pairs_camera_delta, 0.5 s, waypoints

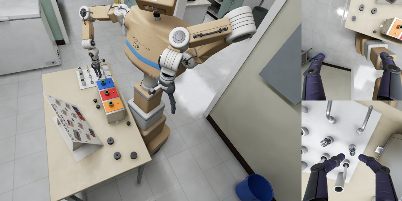R -466 -225 1420, -10 62 78, 66 62 -42, 31, tips 0 -24 146, 0 23 147. L 50 5 745, -10 62 78, -70 -60 39, 126, tips 0 75 146, 0 -74 147. Base. Camera 1093, 10 -62 -78

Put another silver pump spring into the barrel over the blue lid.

R: position x=+1 y=+2 z=-1 rotation rx=-0.1 ry=-0.1 rz=+0.1 grip=-1 thumb thumb_x=+0 thumb_y=+0 thumb_z=+0 index index_x=+0 index_y=-1 index_z=-1 | L: position x=+0 y=+0 z=+0 | base forward=+0 left=+0 turn_left=+0.0
